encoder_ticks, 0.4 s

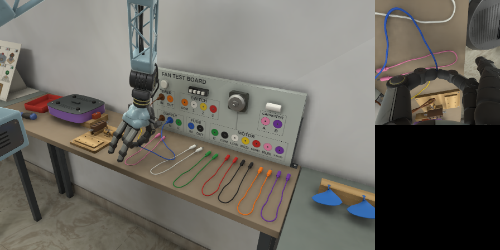R joints 37 55 25 114 -36 21 -144, 606 -113 56, -2 16 -99, -92 38 8, 0, tips 0 -12 158, 30 97 176, 0 7 161, -30 95 176. Torso joints 645. Camera -171 -590 601, 84 29 -45, 34 -94 2
2465,2673,2333,3350,1643,2291,411,0,0,-12,158,30,97,176,0,7,161,-30,95,176,645

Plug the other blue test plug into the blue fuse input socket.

2454,2696,2304,3368,1619,2252,418,0,0,-3,152,30,94,177,0,-9,151,-30,94,177,646
